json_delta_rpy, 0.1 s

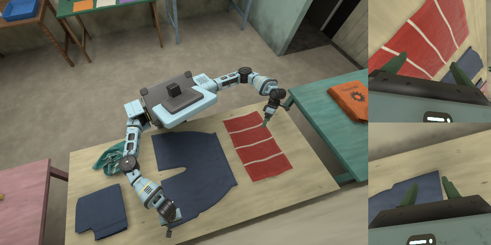R 729 -302 884, 25 -5 -97, -18 -98 0, 60. L 478 516 954, 36 -33 -87, 35 -82 45, 110. Base. Camera 782 -213 2000, -47 20 -86, 45 89 -4

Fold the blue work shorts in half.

{"left": {"position": {"x": 8.7, "y": -3.7, "z": -13.3}, "rotation": {"roll": -2.3, "pitch": -0.2, "yaw": 0.5}}}
